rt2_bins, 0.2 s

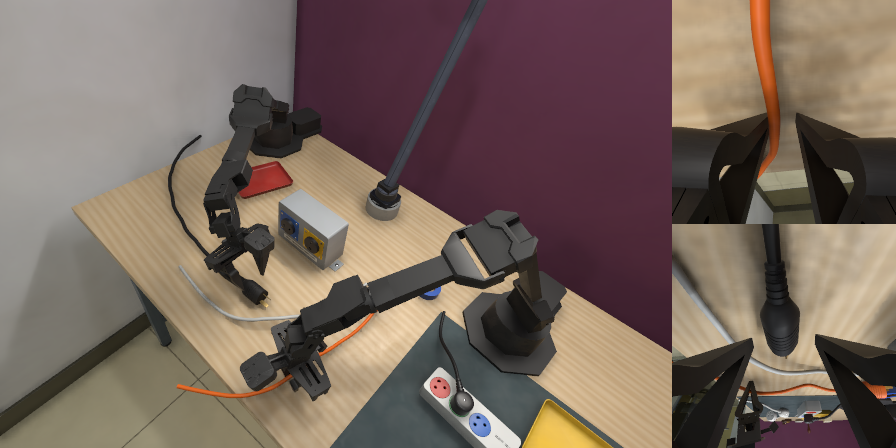R 467 15 55, -6 43 -90, -99 -16 -1, 56. L 528 241 14, 17 -2 -99, 13 99 0, 21. Camera 729 463 778, -53 -46 -72, -74 67 12

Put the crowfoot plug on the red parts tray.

0 131 132 119 136 128 128 37 128 128 128 128 128 128 250
